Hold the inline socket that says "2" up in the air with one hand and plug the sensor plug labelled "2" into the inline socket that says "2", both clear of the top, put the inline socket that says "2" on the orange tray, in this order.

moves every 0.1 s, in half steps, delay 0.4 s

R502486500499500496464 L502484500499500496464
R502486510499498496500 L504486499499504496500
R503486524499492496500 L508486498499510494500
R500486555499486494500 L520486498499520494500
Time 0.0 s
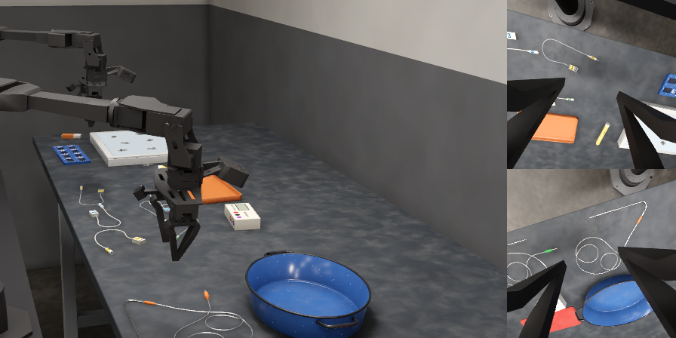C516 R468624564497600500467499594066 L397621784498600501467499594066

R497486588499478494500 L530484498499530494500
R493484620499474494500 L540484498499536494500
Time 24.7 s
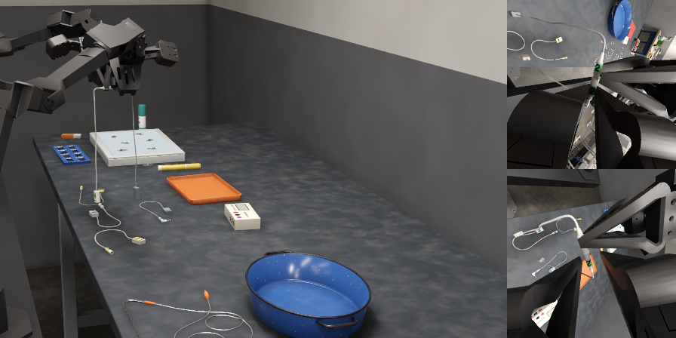C516 R424585720481565574477424561024 L419585714529562427523421443007

R502418438 L497466515500494500500
R512420416507500497500 L498464523503488504500
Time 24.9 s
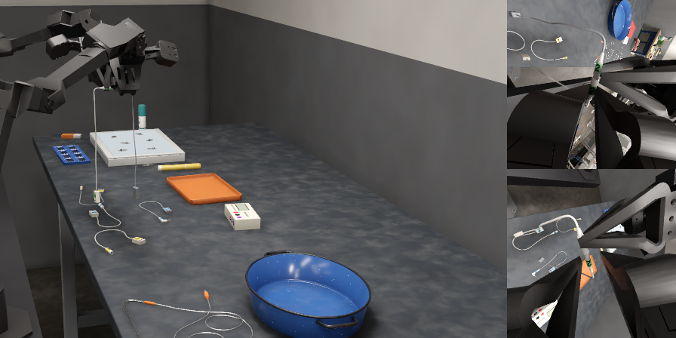C516 R424585720481565574477424561024 L419585714529562427523421443007

R517428399503500495500 L502462532505482507500
R518446384495500493500 L504468542506478511500
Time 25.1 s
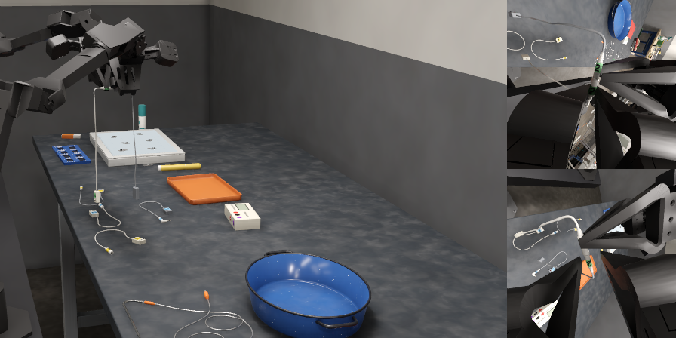C516 R423585720481565573477424561024 L419585714529562427523421443007

R514462373488500492500 L506472554509476513500
R513474365486500491500 L509476568509474513500
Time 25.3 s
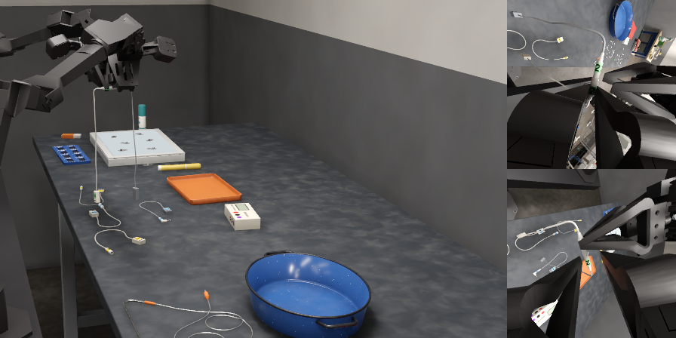C516 R424581716481565574477424561024 L418585714529563428525422442007

R514482361484500491500 L511476579511472512500
R515486358484502491500 L510476594509472513500
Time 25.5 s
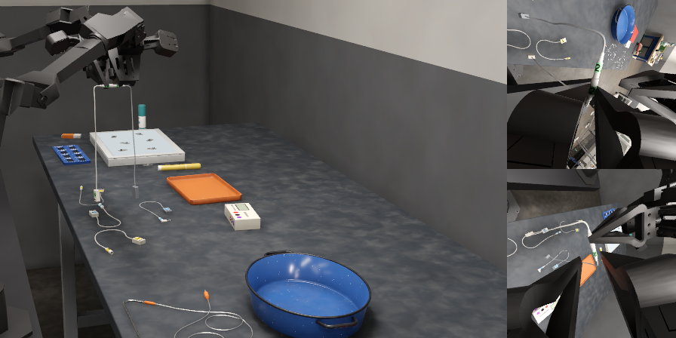C516 R425578709481566573476425562024 L418584717530566431531425442007

R518488360482502491500 L508472604508470511500
R516488362482502489500 L508466615508470509500
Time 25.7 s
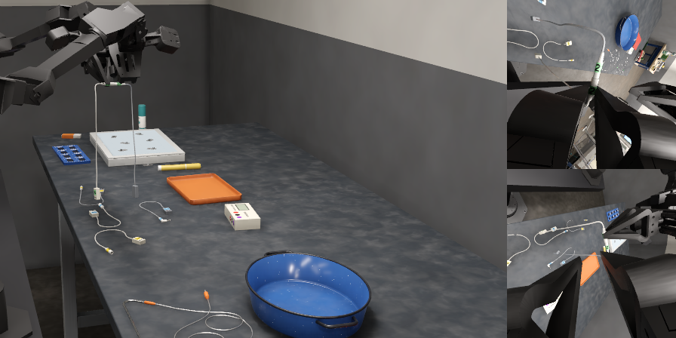C516 R427577700482570569475428565024 L419584720531569435539428442007

R515490367482500489500 L503460622509470506500
R511490380484500491500 L502460624509470506500
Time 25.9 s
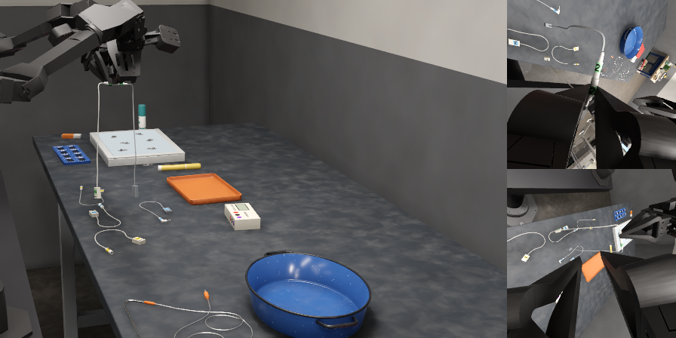C516 R428577689483574565474433569024 L420585726531574440547433442007

R508490396486500492500 L502460624509470504500
R505490422489500494500 L504458624507468503500
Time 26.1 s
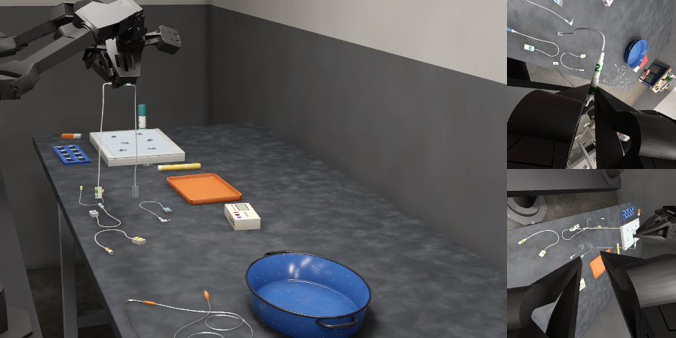C516 R430578679484578561474437573024 L422586734532577445555438444007

R500490445493500493500 L506458623508468500500
R497488466 L504456626508468500500
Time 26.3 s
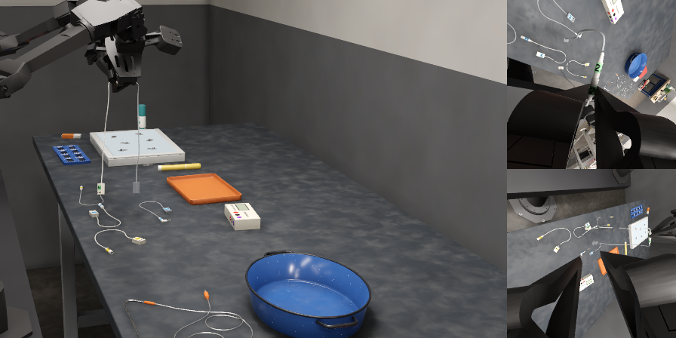C516 R432579669486582556472443577024 L423586743532580450562442447007

L502458624508468500500
L501470620508468498500
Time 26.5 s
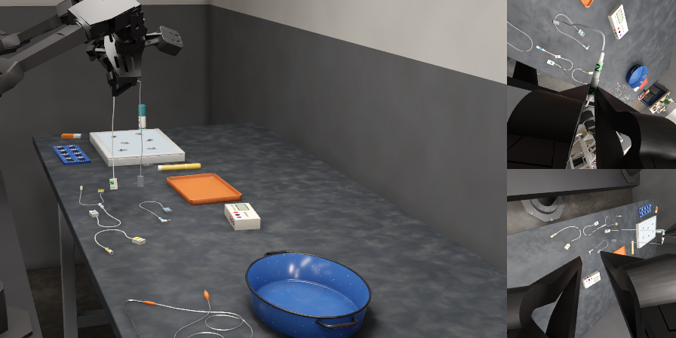C516 R433579661487584552472447580024 L424586752533583456568447450007

L504484613508466498500
L505504601510466498500
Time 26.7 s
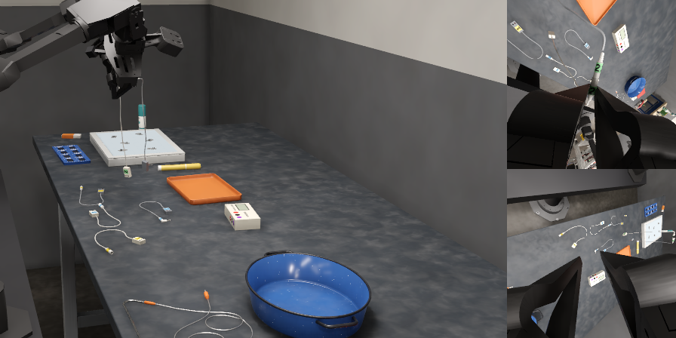C516 R433579657487586549472449581024 L425586762534586461574450455007

L508524584510466498500
L515544564510468498500
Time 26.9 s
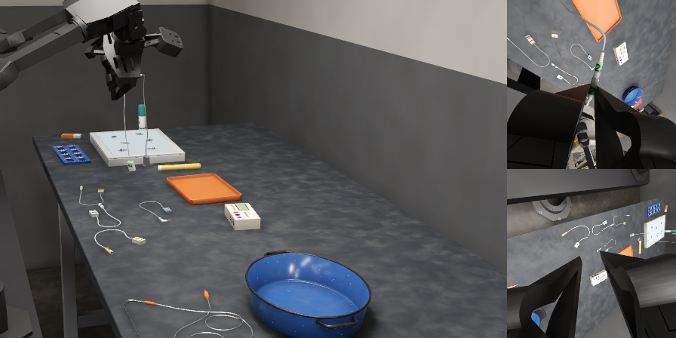C516 R433580657487586549471450582024 L426586772535587466579453460007

L523558544509468496500
L535568524509466494500
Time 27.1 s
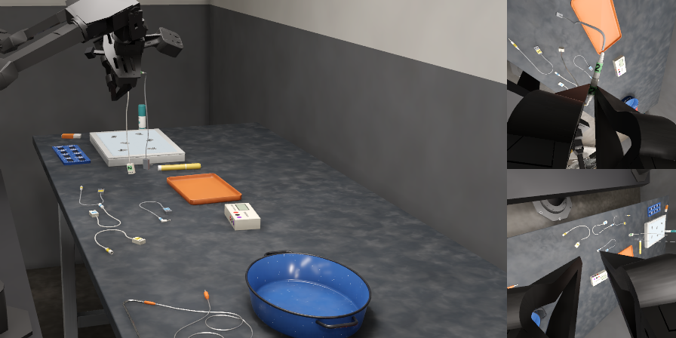C516 R433580657487586549471450582024 L427587780536589472583455466007

L548574505509466494500
L560582482509468494500
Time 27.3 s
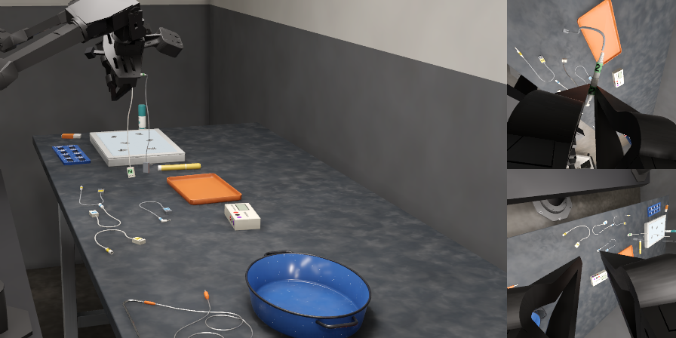C516 R433580657487586549471450582024 L428592787537590478586458473007

L573596465509472496500
L580602460509472496500
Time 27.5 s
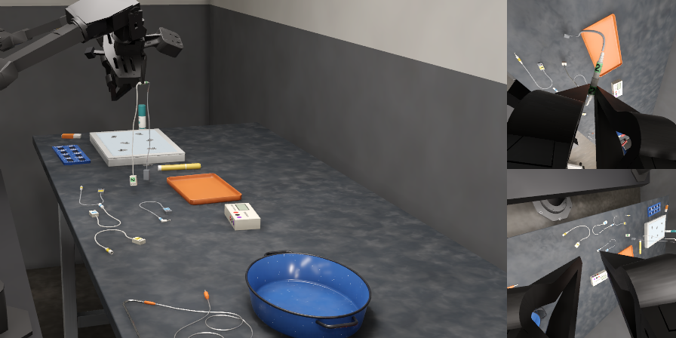C516 R433580657487586549471450582024 L431599791538591484589460480007

R495484493 L584598459509474494500
L588592460509478492500
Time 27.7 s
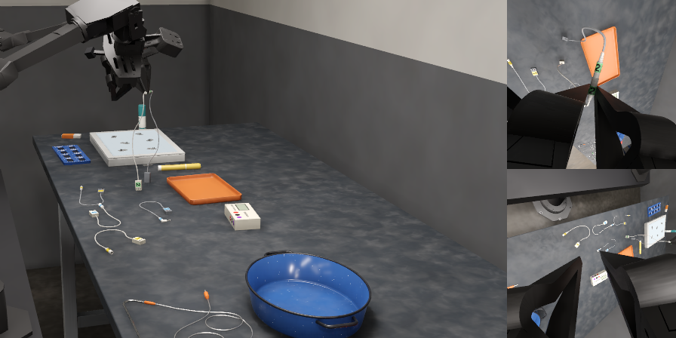C516 R433580657487586549471450582024 L435605792540591490590459489007

L590588460506484491500
L588586460
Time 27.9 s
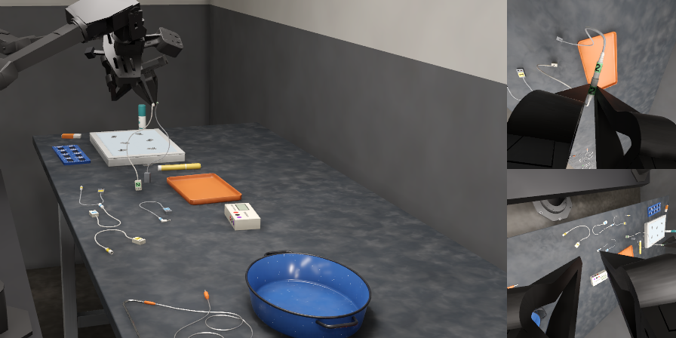C516 R433580657487586549471450582024 L440615789540592496592460495007

L586580463
L579566466500498492500
